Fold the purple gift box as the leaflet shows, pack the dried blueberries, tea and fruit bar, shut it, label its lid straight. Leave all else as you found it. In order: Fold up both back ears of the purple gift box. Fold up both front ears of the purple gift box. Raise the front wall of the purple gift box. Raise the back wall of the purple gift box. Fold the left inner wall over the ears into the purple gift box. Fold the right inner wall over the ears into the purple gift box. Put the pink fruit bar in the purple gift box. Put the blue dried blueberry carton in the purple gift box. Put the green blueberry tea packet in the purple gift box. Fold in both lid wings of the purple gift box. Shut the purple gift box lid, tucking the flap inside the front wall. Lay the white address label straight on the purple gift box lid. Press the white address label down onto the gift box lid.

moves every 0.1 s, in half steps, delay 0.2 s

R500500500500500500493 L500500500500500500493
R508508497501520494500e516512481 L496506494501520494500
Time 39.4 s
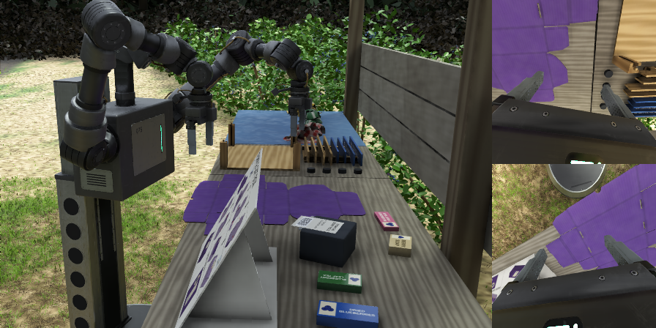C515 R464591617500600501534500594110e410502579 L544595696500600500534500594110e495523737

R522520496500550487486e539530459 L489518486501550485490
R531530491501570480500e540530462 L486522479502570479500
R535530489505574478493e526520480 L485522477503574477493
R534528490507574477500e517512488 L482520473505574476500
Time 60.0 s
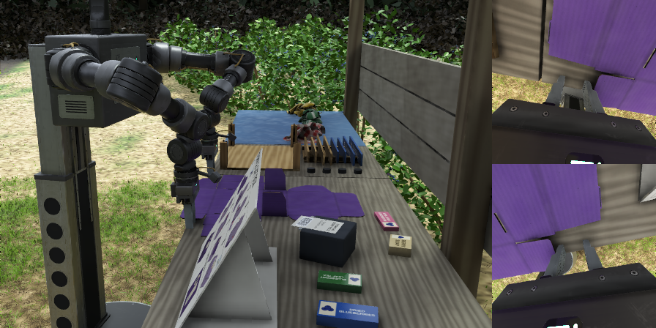C515 R458638587505600500493500400035e434535542 L467638705505600499493500400035e494541750

hold
hold
R500508504 L501508494
R500516509 L501516485
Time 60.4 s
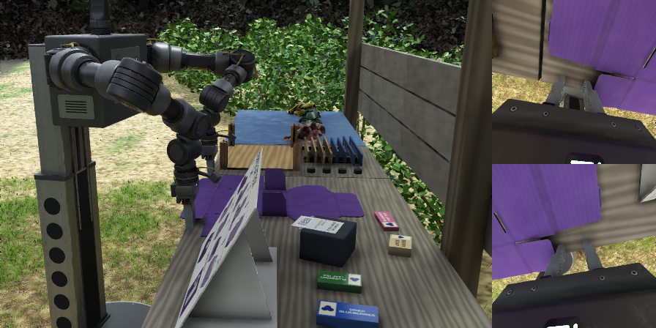C515 R458638587505600500493500400035e434535542 L466638705505600499493500400035e494541749

R500514513 L500514482
R501506516e517498515 L500506482
R501500512e512494511 L499502488
R502494510 L498498490
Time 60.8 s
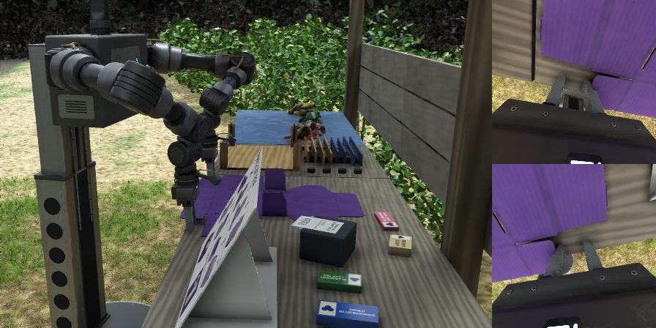C515 R458640589505600500493500400034e435537543 L466640702505600500493500400034e494543747

R502484510501500498500 L499488488498500499500
R501474512 L499474484499500497500
R502468519502500496500 L497466479
R503464526502500496500 L497462474497500496500
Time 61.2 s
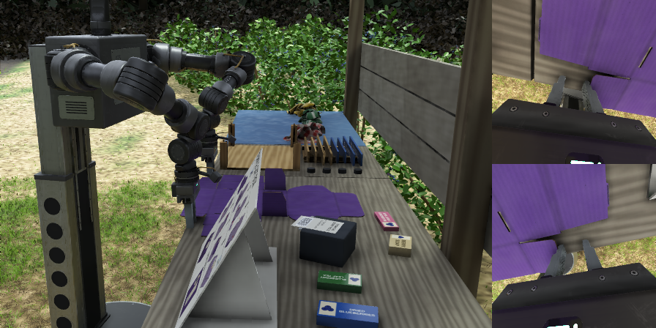C515 R458638590506600499492499400033e437535544 L466639701506600500493501400034e494542745

R503464535502500496500 L497464465497500496500
R502466541502500496500e513490513 L497466458497500496500e499462448
R503472547500500496500e528480532 L496472451499500497500e501466440
R503482551e538478544 L496480446499500497500e498476438
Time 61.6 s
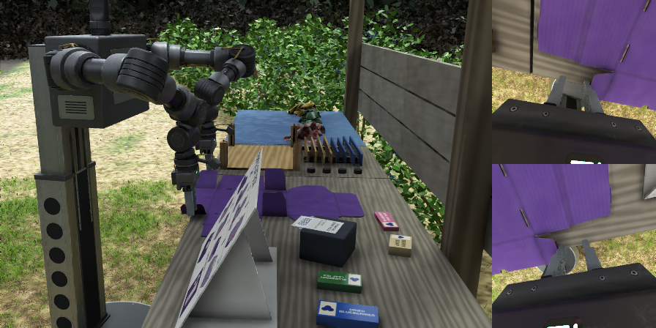C515 R459630595508600499492500400033e438530546 L466630697508600500493500400033e494535740

R505486556499500497500e542484550 L498484443e490468430
R504492563e542494555 L498492438e488468427
R503506564 L496508437
R505522561 L494524441
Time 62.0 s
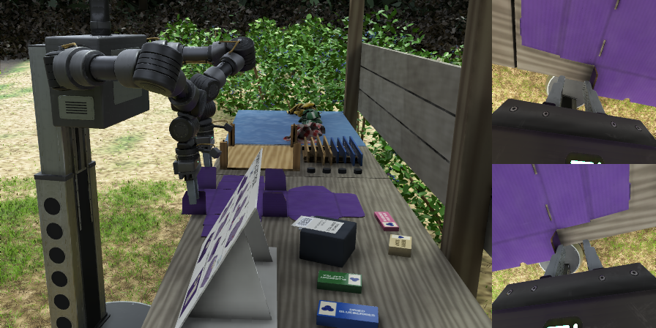C515 R460626606511599499492500400034e445527554 L465626685510599499493500400035e493528727

R504538554 L496540446
R504548545 L498548456
R503548530 L499546470
R500538518 L499538484
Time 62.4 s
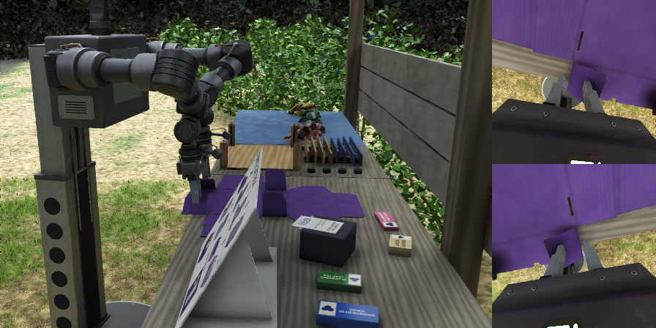C515 R461632618511599499492499400034e454531566 L464632673510600499493500400035e491531714

R500522509 L499522493
R499502502501498498520 L498502499499500497521
R496470489502498496500 L497468510500500496500
R497434479501500494540e489440477 L498434521500500491540
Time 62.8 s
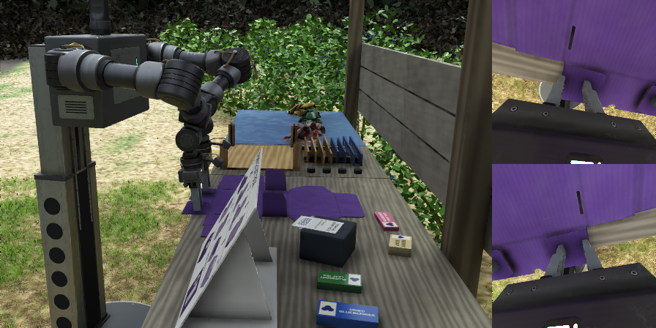C515 R461638622511599498492499400034e456538571 L464638670510599499493500400034e490537711

R499416475499500493529e488422480 L499420529499500488500
R509424482499500493528 L495434527499500484530e490426484
R549460500500500500500 L498476521499500475500e475456443
R591496519500500509508 L502514510500500469477e463492409
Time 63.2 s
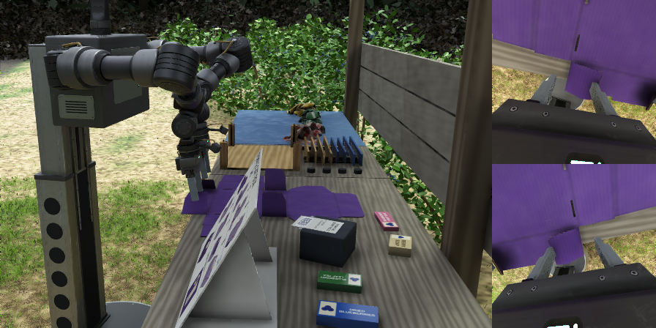C515 R461627618515599499493500400075e454527567 L464627673516599498493500400065e490528711

R612522527500500509500 L504524502499500479500e470510431
R612532527499500506500 L504514500499500493460e488506474
R610540526 L501504503500500500471
R604544521500500500503 L498500504500500500467
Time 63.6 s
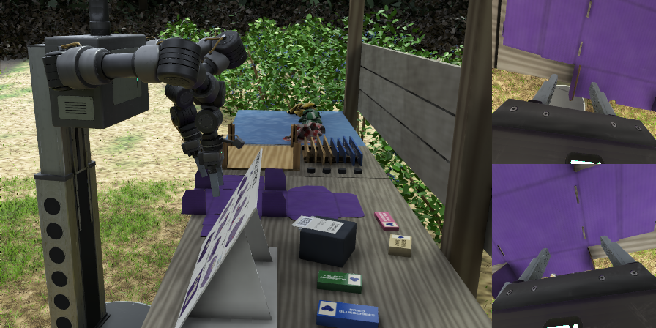C515 R479625621511599499493500400097e456524571 L464627676533594497493500400054e484523697

R579556513 L497498501
R553562507 L499496497
R525552504 L501496498
R506534501
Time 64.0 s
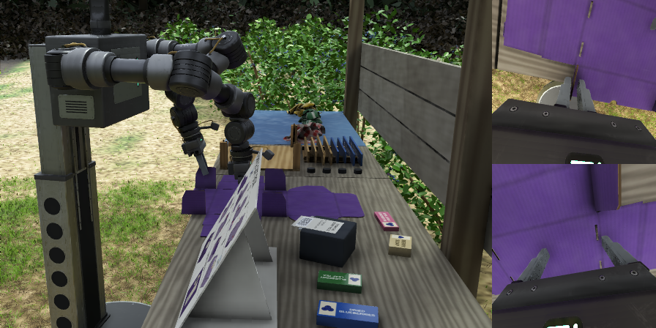C515 R498633625510600499493500400100e461533583 L464627676533594497493499400013e483523697

R499524502
R498526499
hold
hold
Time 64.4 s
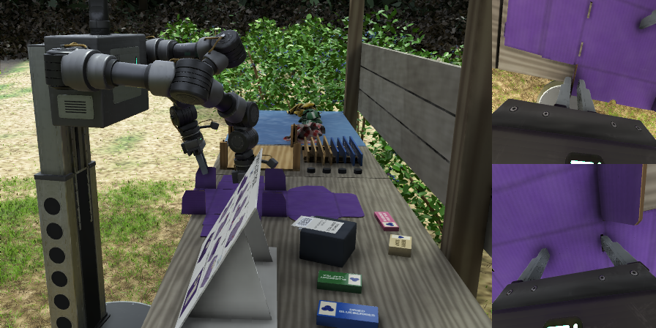C515 R501640625511599499493500400099e462538586 L463626676534594497493500400013e484523697

hold
R498526499
hold
L507502499
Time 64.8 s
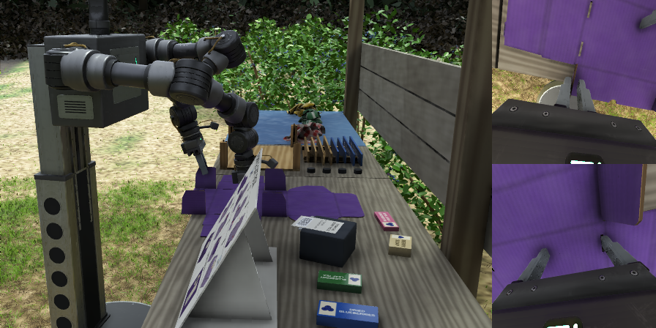C515 R501640625511599500493501400100e462538585 L463626676534594497493500400013e484523697

hold
hold
hold
L504502496
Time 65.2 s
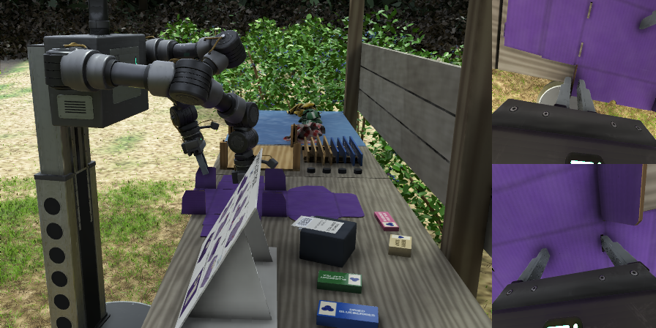C515 R501640625511599500493501400100e462538585 L464626676534594497493500400013e484523697

L506502492500502500496
hold
L505502498
hold
L504502500502500501497
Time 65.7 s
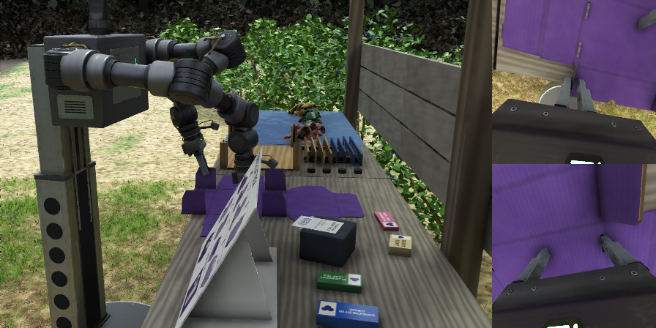C515 R501640625511599500493501400100e462538585 L464626675534594497492500400013e484523697

hold
L506500496499500502497
L515494496
L527488496
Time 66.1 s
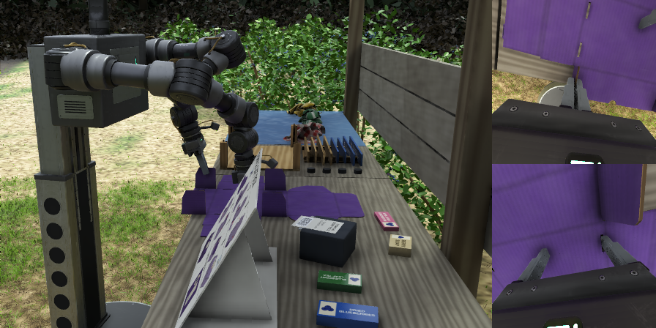C515 R501640625511599500493501400100e462538585 L464626676534594498492500400003e484523697

L538486495498500499505
L547486492
L552492490496498494505
L553498489496498494505
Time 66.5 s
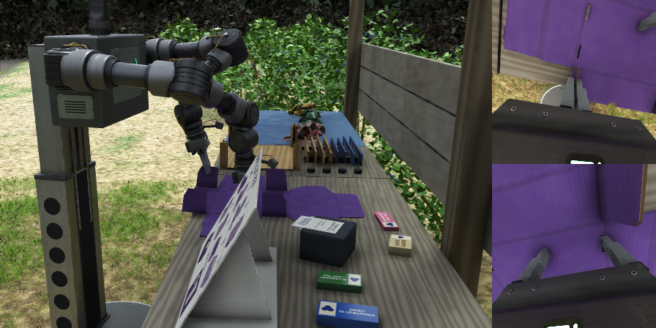C515 R501640625511599500492501400100e462538585 L467625676531595499491501400003e486521702

L556508490
L561518490
L558528491496498498505
L554536491e510524525
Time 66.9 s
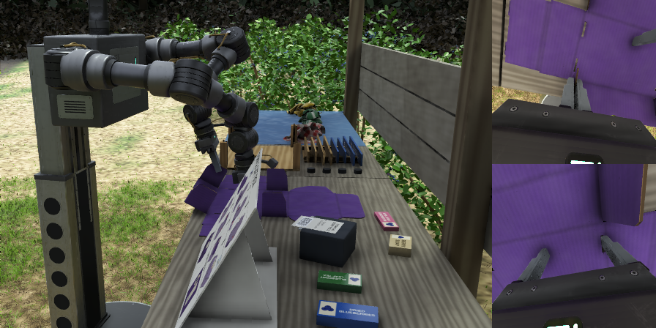C515 R502640625512599500492501400100e462538585 L475624675532595499491502400004e488521708

L547544492
L537548494
L527552496498496499505
L518554496
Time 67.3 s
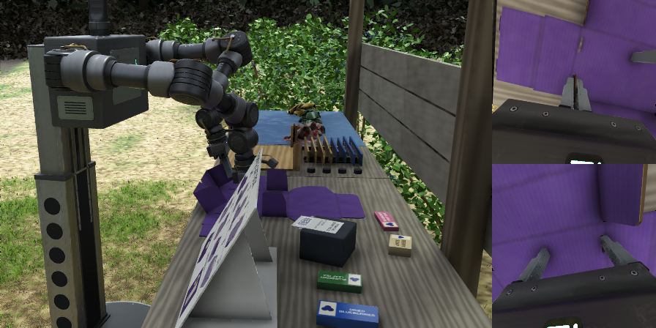C515 R502640625512599500492501400100e462539585 L486629674533594498491501400004e490525714

L510542498
hold
L498516499501498498500
hold
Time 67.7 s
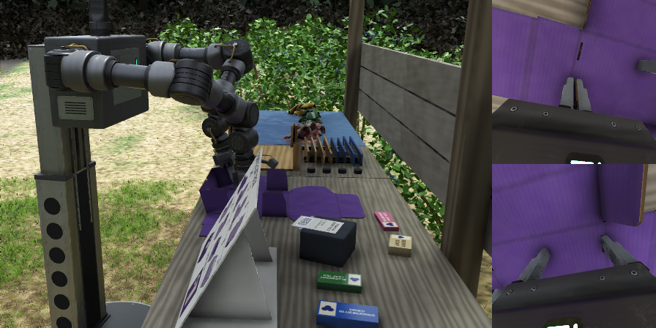C515 R502640625511599500492501400100e462539585 L490636673533594497491499400004e491531716

hold
L504516497502498501536
L513516497502498501540
L524512497501498498540
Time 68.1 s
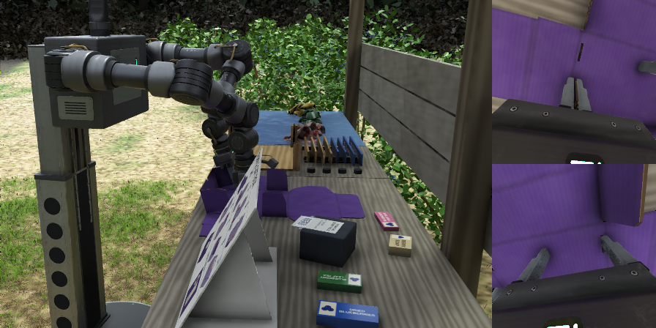C515 R502640625511599500492501400100e462539585 L491636674534594497491499400004e491531716

L530514497501498498540
L535514497501498498540
L535510497501498498540
L532510498499500497533
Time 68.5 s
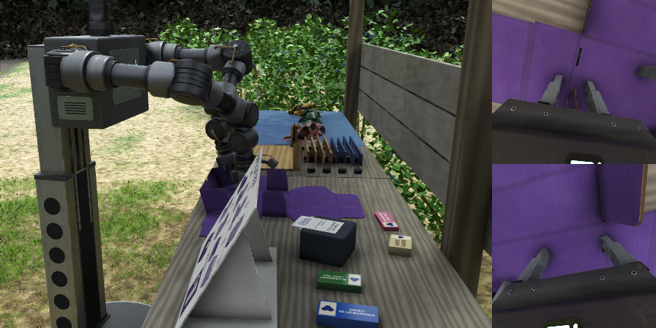C515 R502640625512599500492501400100e462539585 L494638673533594497492500400052e491532716

R494522499e501512507 L529510497498500499500e503514513
R494498499e501488503 L521522499e502528514
R495470493499498502480 L511532501e500538509
R508452466 L506532501
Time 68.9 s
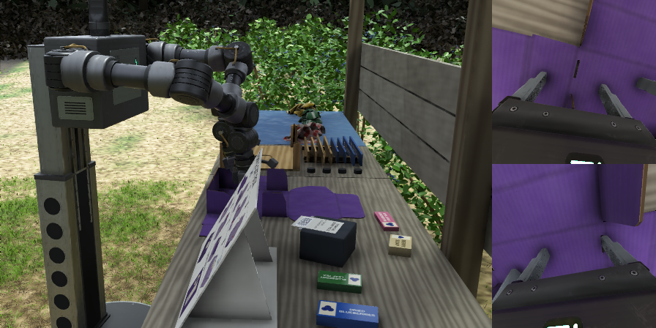C515 R502640625511599500492501400100e462539585 L499639672533594497492500400100e492533718

R522454439499500502460
R542466434499500497500
R561474446499500493468
R581482465499500488500
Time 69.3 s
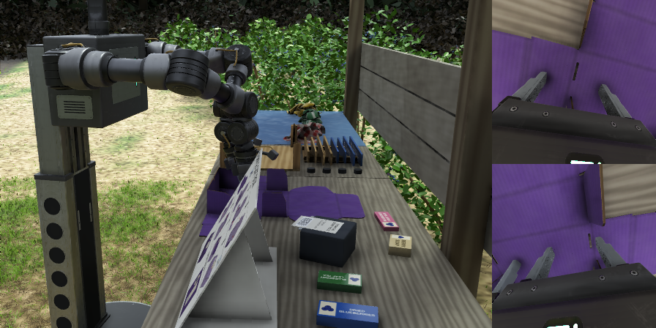C515 R502631619511599499492500400072e460531580 L500639672533594497492500400099e492536720

R588488477498500486500
R562496489498500490500
hold
hold
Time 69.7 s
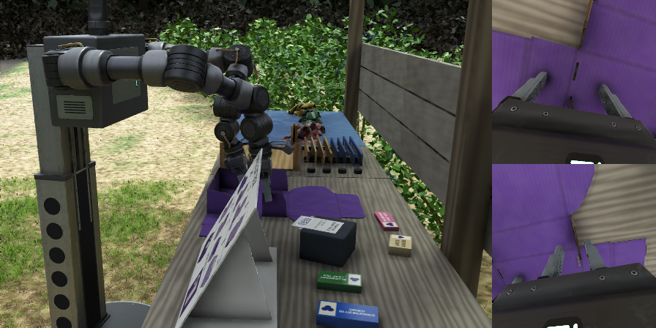C515 R516626610519598499492500400040e460529580 L500639672533594497492500400099e492536720

R504506500500500500473
hold
L506532501
hold
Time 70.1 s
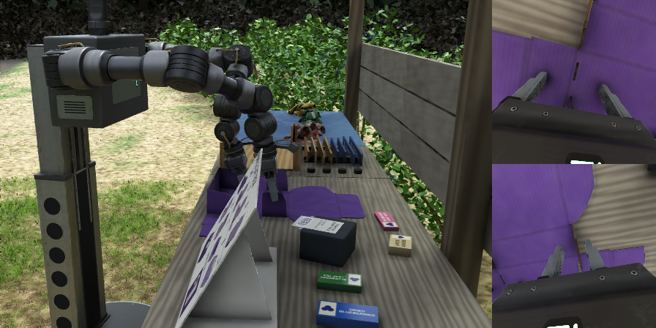C515 R519626610521598498492500400040e461530581 L500639672533594497492500400099e492536720

hold
hold
hold
hold
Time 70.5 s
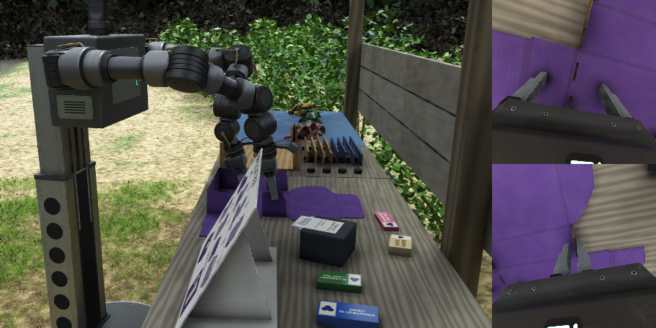C515 R519626610521598498492500400013e461530581 L500639672533594497492500400099e492536720

hold
hold
R508508497
R510510498
R510508498
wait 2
R507504499500502500500
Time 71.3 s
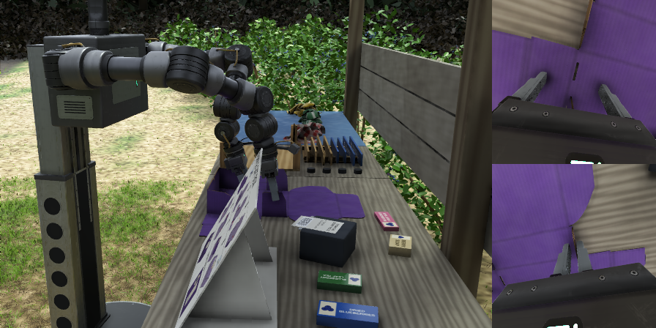C515 R519626610521598498492500400013e461530581 L500639672533594497492500400099e492536720

R507504499500506500496
hold
R505506498500502500496
R505506498500500500497
R505504498501500503497
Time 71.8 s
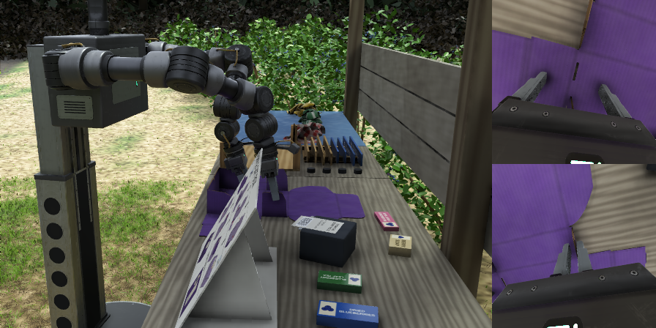C515 R520626610521598498490500401011e461530581 L500639672533594497492500400099e492536720

hold
R503502499499500502497
R493496501500500504500
R479488501501500507500
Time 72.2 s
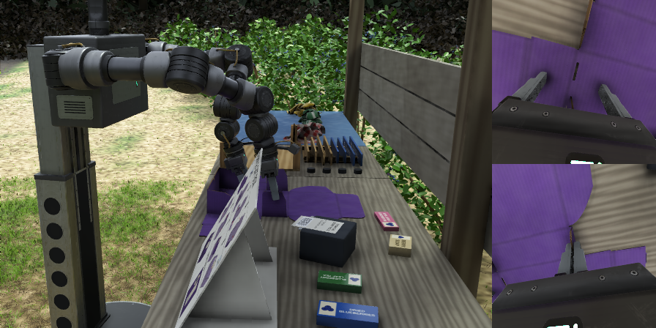C515 R520626610521598498490500401003e461530581 L500639672533594497492500400099e492536720

R467484503502500510504 L505532503501498498500
R464486504501498512500
R463492506502498510504
R460500509
